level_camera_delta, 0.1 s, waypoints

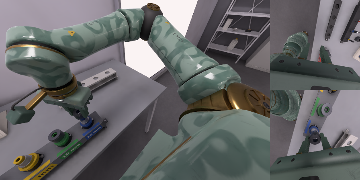R -196 282 163, -13 99 2, -98 -13 12, 35. L -433 257 -217, 0 100 0, -68 0 74, 35. Base. Head -46 46. Camera 1310, 0 72 70, 100 0 0

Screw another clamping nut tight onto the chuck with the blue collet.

R500518500500500500490 L500500500500501500500 B500500500 E502500
